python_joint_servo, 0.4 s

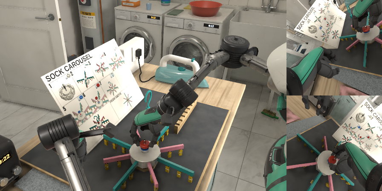R joints 107 33 -95 117 60 -78 81, 480 -5 93, 0 1 -100, 99 12 0, 24, tips 15 28 124, 24 67 125, 7 66 125, -10 41 57, -22 41 51. L joints 72 46 -43 90 82 -81 -18, 578 188 132, 0 0 -100, -61 79 0, 24, tips 15 -27 124, 23 -67 125, 6 -66 126, -10 -40 66, -22 -39 60. Torso joints 223. Base. Camera 201 556 648, 39 -76 -52, -89 -46 0
right.servo_j([1.865, 0.577, -1.662, 2.039, 1.040, -1.369, 1.417])
right.gripper.move(0.024)
right.move_thumb(0.015, 0.028, 0.124)
right.move_index(0.024, 0.067, 0.125)
right.move_middle(0.007, 0.066, 0.125)
right.move_ring(-0.010, 0.041, 0.057)
right.move_little(-0.022, 0.041, 0.051)
left.servo_j([1.255, 0.799, -0.751, 1.576, 1.431, -1.406, -0.322])
left.gripper.move(0.024)
left.move_thumb(0.015, -0.027, 0.124)
left.move_index(0.023, -0.067, 0.125)
left.move_middle(0.006, -0.066, 0.126)
left.move_ring(-0.010, -0.040, 0.066)
left.move_little(-0.022, -0.039, 0.060)
torso.move(0.223)
base.move(0.000, 0.000, 0.000)

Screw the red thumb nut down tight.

right.servo_j([1.936, 0.233, -1.735, 1.745, 1.266, -1.843, 2.241])
right.gripper.move(0.009)
right.move_thumb(0.016, 0.036, 0.122)
right.move_index(0.023, 0.063, 0.124)
right.move_middle(0.007, 0.061, 0.123)
right.move_ring(-0.010, 0.043, 0.056)
right.move_little(-0.022, 0.042, 0.050)
left.servo_j([1.251, 0.799, -0.752, 1.576, 1.430, -1.402, -0.324])
left.move_thumb(0.015, -0.028, 0.124)
left.move_middle(0.006, -0.067, 0.126)
left.move_little(-0.022, -0.039, 0.059)
torso.move(0.225)
